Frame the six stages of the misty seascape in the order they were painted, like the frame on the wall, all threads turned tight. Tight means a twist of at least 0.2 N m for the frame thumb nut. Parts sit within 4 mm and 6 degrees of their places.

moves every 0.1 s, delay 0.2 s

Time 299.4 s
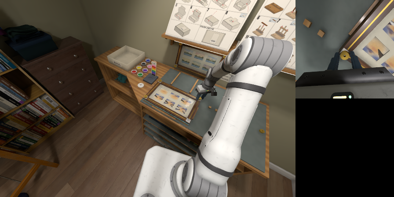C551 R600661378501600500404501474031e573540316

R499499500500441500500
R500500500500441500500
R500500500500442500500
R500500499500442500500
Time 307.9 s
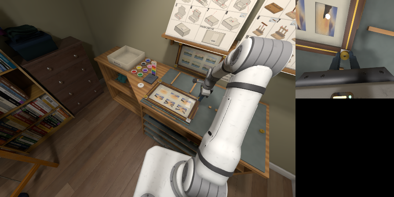C551 R600662378500600500540500592024e573540316

R500499500500529500500
R500499500500522500500
R500499500500519500500
R500500500500517500500
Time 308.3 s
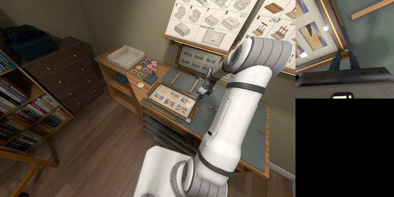C551 R600662378500600499581500558025e573540316

R500500500500515499500
R500500500500509499500
R500500500500503500500
hold
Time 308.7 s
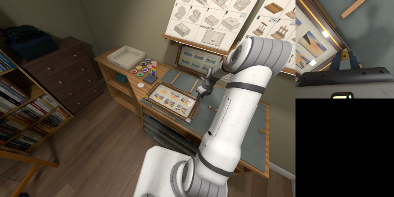C551 R600662379501600499593500538025e573540316

hold
R500500499500506500500
R500500499500511500500
R500500500500508500500
R500500500500503500500
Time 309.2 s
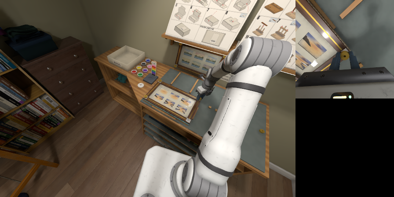C551 R600662378501600499594500534025e573540316

hold
hold
R500500500500500500510
hold
hold
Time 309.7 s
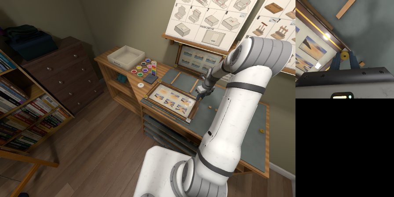C551 R600662378501600499596500527024e573540316

hold
R500499500
hold
R500495500
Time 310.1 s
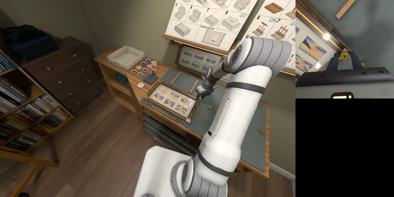C551 R600662378501600499596500527034e573540316

R500488500
R508482494500498500505
R523480484500494500500
R536486475500484500500
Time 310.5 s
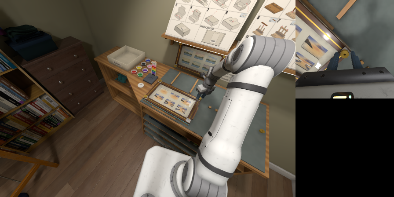C551 R601658378501600499596500527034e573539315

R543495470500471500500
R546501470500463500500
R546503470500459500500
R544504469500457500500
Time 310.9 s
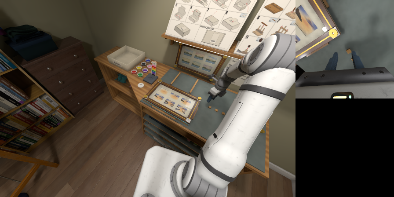C551 R617654367501600500583500556039e578535308

R544504469500456500500
R544503469500456500500
R545503469499457499500
R545503470499457499500
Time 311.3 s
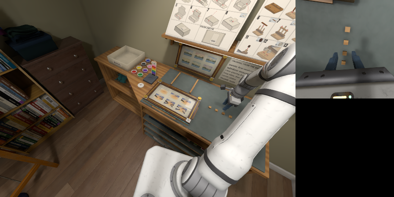C551 R636655354500600500533500595039e588536302

R544503470500456500500
R545503469500456500500
R545504468500456499500
R546503469500455499500
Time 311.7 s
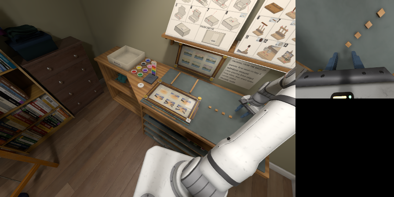C551 R656657340499600500468500595039e598539296

R546503469500455500500
R546504469500461500500
R544506470500471499500
R534509477499482499500
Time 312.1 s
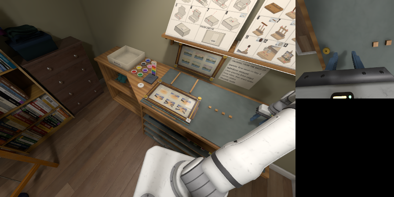C551 R676658326499600500417499555039e610544290

R518513488499492499500
R506512496
R501506499
hold
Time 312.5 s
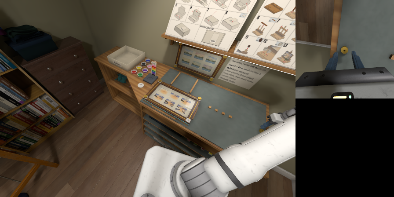C551 R688663318500600499406500535039e618551286

R499500500500500500500
hold
R500502500
R500507501
R500512501
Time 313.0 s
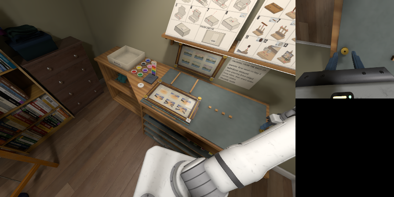C551 R688664318500600499406500535039e619552286

R500514500
R500513500
R500511500
R500508500
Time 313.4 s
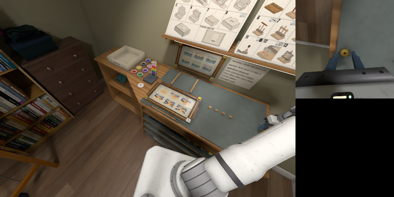C551 R688668318500600499406500535039e620555287

hold
hold
R500500500500500500476
R500500500
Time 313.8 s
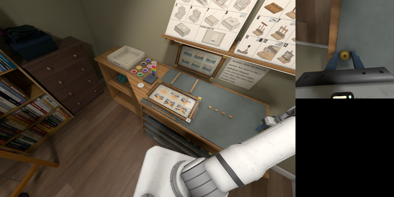C551 R688672318500600499406500535039e622556288

hold
hold
hold
hold
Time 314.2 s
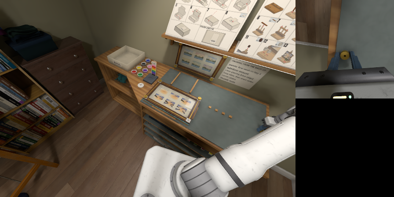C551 R688672318500600499406500535026e622556288

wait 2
R499490500
R495481500500499500500
R478476502500494500500
R460478505500487500500
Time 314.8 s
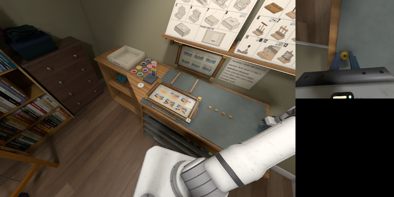C551 R688670318500600499406500535024e621556287

R446484507500473500500
R440491508500460500500
R438494508500452501500
R438495507500449501500
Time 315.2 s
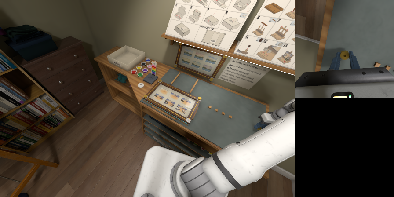C551 R673662320500600499401501513024e610543287

R439495507500449501500
R439495508500449500500
R439495508500448500500
R439494507500448501500
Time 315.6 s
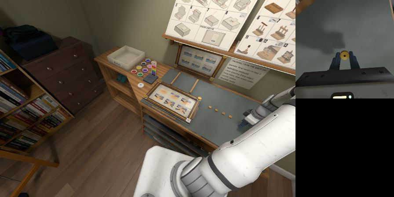C551 R646659323500600500419500442024e595532288

R439494507500449501500
R439495508500449501500
R439495508500448501500
R439495508500448501500
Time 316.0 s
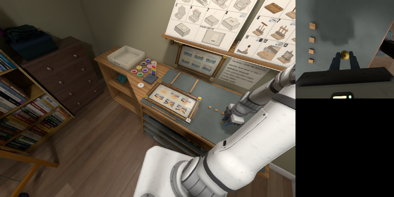C551 R619657327501600500484500401024e579525287

R439494508500449500500
R438494508500451501500
R440495508500460501500
R445498508500472501500
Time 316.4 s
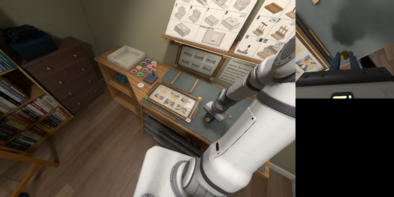C551 R592655330501600499558499419024e565520285

R463506506500486501500
R483513504500496501500
R496510502
R499503501
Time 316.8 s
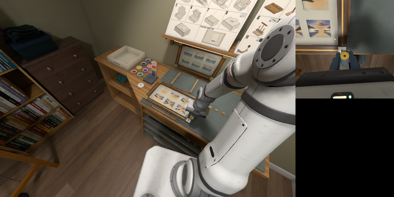C551 R570655333501600499588499452024e556518285

hold
hold
hold
hold
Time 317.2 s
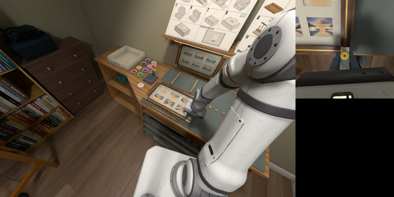C551 R568658334500600499588500452024e556519288

R501502500501499500500
R501504500
R501505500
R500505501
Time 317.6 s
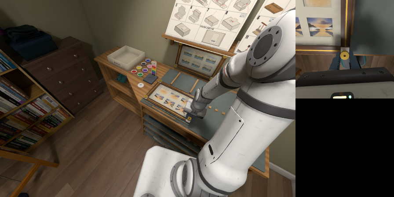C551 R568658334500600500588500453024e556519288

R500506500
R500506500
hold
hold
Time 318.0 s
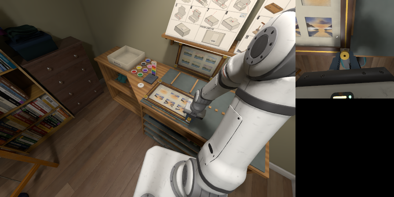C551 R568660334500600500588500453024e557520291

R500501500500523500500
R500500500500546500500
R500500500500555500500
R500500500500555500500
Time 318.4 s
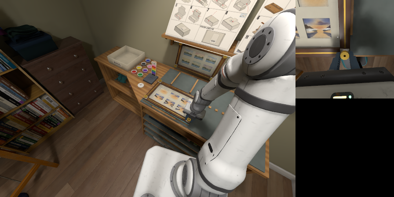C551 R568661334500600500581500441024e557521291

R500500500500555500500
R501500499500555500500
R501500499500555501500
R501500499500555501500
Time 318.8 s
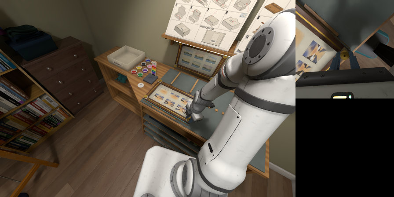C551 R568661334500600500512500401024e557521291

R501500499500555500500
R500500499499555500500
R500500499499555500500
R500500499500555500500
